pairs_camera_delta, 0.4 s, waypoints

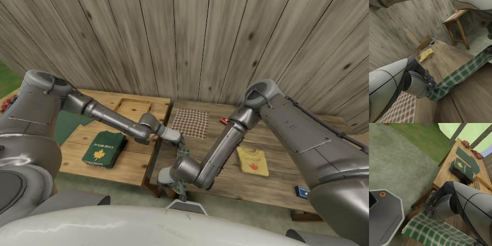R -63 297 592, 19 64 75, -97 1 25, 0, tips 19 54 130, 27 61 135, 6 58 135, -11 55 132. L -38 139 715, 20 63 75, -97 1 25, 0, tips 19 -53 131, 25 -62 137, 5 -58 134, -11 -54 131. Base. Head 9 52. Camera 733, 0 -62 -79

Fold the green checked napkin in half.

R: position x=-32 y=+13 z=+24 rotation rx=-0.4 ry=+2.9 rz=-2.2 thumb thumb_x=+3 thumb_y=+26 thumb_z=-16 index index_x=-6 index_y=-23 index_z=-11 middle middle_x=+0 middle_y=-10 middle_z=-5 ring ring_x=+0 ring_y=-1 ring_z=+0 | L: position x=-32 y=+12 z=+24 rotation rx=-0.3 ry=+2.6 rz=-2.1 thumb thumb_x=+3 thumb_y=-29 thumb_z=-18 index index_x=-4 index_y=+25 index_z=-12 middle middle_x=+0 middle_y=+9 middle_z=-5 ring ring_x=+0 ring_y=-1 ring_z=+0 | base forward=+0 left=+0 turn_left=+0.0
